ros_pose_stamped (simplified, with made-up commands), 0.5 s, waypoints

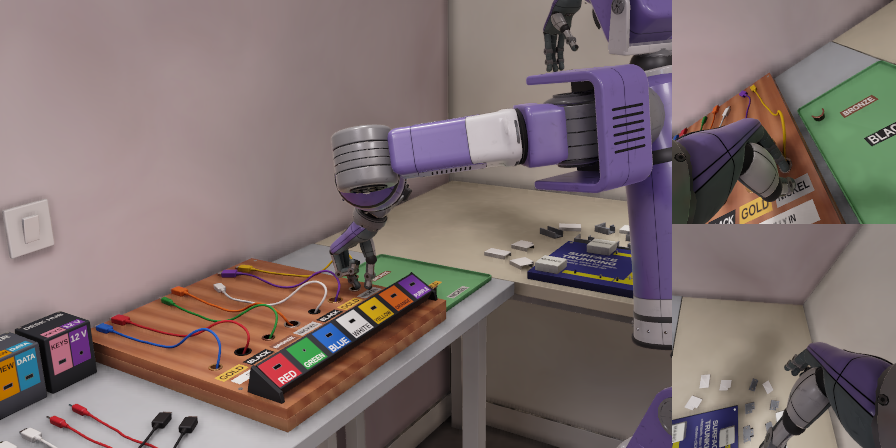R 561 -368 437, -44 18 -88, 83 -29 -47, 96, tips 15 -12 123, 21 106 124, 4 106 125, -13 107 122. L 488 278 56, -17 -9 -98, -88 -43 19, 3, tips 15 -33 124, 16 -58 124, 6 -44 74, -10 -40 66. Base. Camera -763 1141 645, 80 -52 -29, -55 -83 -5
right_pose: {position: {x: 0.5609, y: -0.3685, z: 0.4367}, orientation: {x: -0.793, y: -0.557, z: 0.132, w: 0.206}}
right_gripper: {position: 0.0960}
right_thumb: {thumb_x: 0.0150, thumb_y: -0.0121, thumb_z: 0.1230}
right_index: {index_x: 0.0211, index_y: 0.1057, index_z: 0.1242}
right_middle: {middle_x: 0.0040, middle_y: 0.1063, middle_z: 0.1253}
right_ring: {ring_x: -0.0125, ring_y: 0.1067, ring_z: 0.1216}
left_pose: {position: {x: 0.4880, y: 0.2779, z: 0.0559}, orientation: {x: 0.843, y: -0.529, z: -0.049, w: 0.084}}
left_gripper: {position: 0.0027}
left_thumb: {thumb_x: 0.0150, thumb_y: -0.0332, thumb_z: 0.1241}
left_index: {index_x: 0.0160, index_y: -0.0580, index_z: 0.1241}
left_middle: {middle_x: 0.0065, middle_y: -0.0438, middle_z: 0.0739}
left_ring: {ring_x: -0.0100, ring_y: -0.0398, ring_z: 0.0664}
base: {forward: 0.0000, left: 0.0000, turn_left: 0.000}

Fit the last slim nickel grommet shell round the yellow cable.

right_pose: {position: {x: 0.5616, y: -0.3681, z: 0.4365}, orientation: {x: -0.793, y: -0.557, z: 0.132, w: 0.206}}
right_thumb: {thumb_x: 0.0149, thumb_y: -0.0120, thumb_z: 0.1231}
left_pose: {position: {x: 0.4844, y: 0.2774, z: 0.0428}, orientation: {x: 0.843, y: -0.528, z: -0.053, w: 0.088}}
left_gripper: {position: 0.0054}
left_thumb: {thumb_x: 0.0153, thumb_y: -0.0334, thumb_z: 0.1245}
left_index: {index_x: 0.0149, index_y: -0.0634, index_z: 0.1260}
left_middle: {middle_x: 0.0064, middle_y: -0.0439, middle_z: 0.0740}
left_ring: {ring_x: -0.0100, ring_y: -0.0400, ring_z: 0.0662}
base: {forward: 0.0001, left: 0.0000, turn_left: 0.000}
